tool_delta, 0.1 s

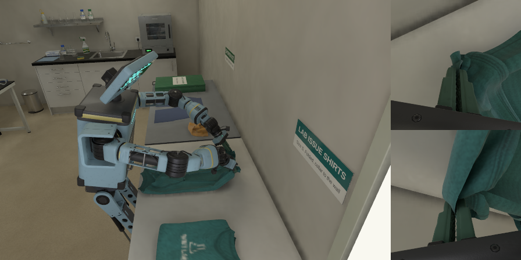R 196 929 1130, 51 81 29, -68 17 72, 4. L 189 925 1339, 55 81 -20, -53 15 -84, 3. Base. Camera 1042, -2 50 87, 100 3 0

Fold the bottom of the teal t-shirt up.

R502510464497507488496 L499512464497493512499 B500500500
